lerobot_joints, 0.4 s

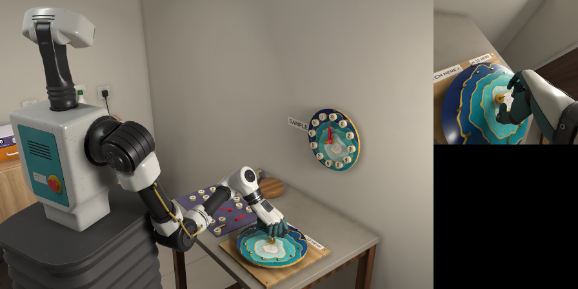R joints 16 4 81 -33 -97 88, 437 -368 867, 0 0 -100, -6 -100 0, 23, tips 17 20 107, 17 73 108, 6 43 73, -10 40 64, -22 39 56. Torso joints 440. Base. Camera -628 -844 1729, 77 49 -41, 53 -85 -4
{"j1.pos": 15.8, "j2.pos": 4.2, "j3.pos": 80.6, "j4.pos": -33.2, "j5.pos": -96.8, "j6.pos": 88.4, "grip.pos": 24, "thumb_x.pos": 16.8, "thumb_y.pos": 20.4, "thumb_z.pos": 106.6, "index_x.pos": 16.7, "index_y.pos": 72.9, "index_z.pos": 107.9, "middle_x.pos": 6.5, "middle_y.pos": 43.4, "middle_z.pos": 72.6, "ring_x.pos": -9.8, "ring_y.pos": 40.2, "ring_z.pos": 64.3, "little_x.pos": -21.6, "little_y.pos": 39.4, "little_z.pos": 56.2, "t1.pos": 439.5, "forward.pos": 0.0, "left.pos": 0.0, "turn_left.pos": 0.0}

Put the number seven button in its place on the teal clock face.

{"j1.pos": 16.2, "j2.pos": 4.4, "j3.pos": 82.3, "j4.pos": -33.1, "j5.pos": -98.5, "j6.pos": 87.2, "grip.pos": 23, "thumb_x.pos": 16.7, "thumb_y.pos": 21.0, "thumb_z.pos": 106.9, "index_x.pos": 16.7, "index_y.pos": 72.5, "index_z.pos": 108.0, "middle_x.pos": 6.5, "middle_y.pos": 43.4, "middle_z.pos": 73.6, "ring_x.pos": -9.9, "ring_y.pos": 40.4, "ring_z.pos": 65.7, "little_x.pos": -21.3, "little_y.pos": 40.3, "little_z.pos": 58.2, "t1.pos": 439.5, "forward.pos": 0.0, "left.pos": -0.1, "turn_left.pos": 0.0}
